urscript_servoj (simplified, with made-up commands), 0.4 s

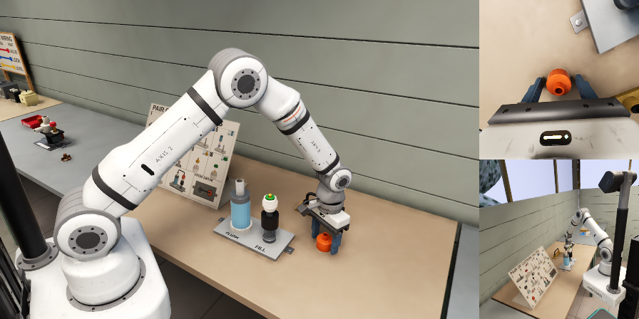R joints 7 47 97 0 37 -10, 623 -71 19, -1 1 -100, -5 100 1, 66. Torso joints 541. Base. Camera 97 -591 679, 40 78 -48, 88 -46 -3
servoj([0.1267, 0.8192, 1.6853, 0.0087, 0.6442, -0.1809])
rq_move(102)
set_torso([0.541])
set_base([0.000, 0.000, 0.0000])

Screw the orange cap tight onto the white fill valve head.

servoj([0.1267, 0.8185, 1.6845, 0.0086, 0.6460, -0.1808])
rq_move(160)
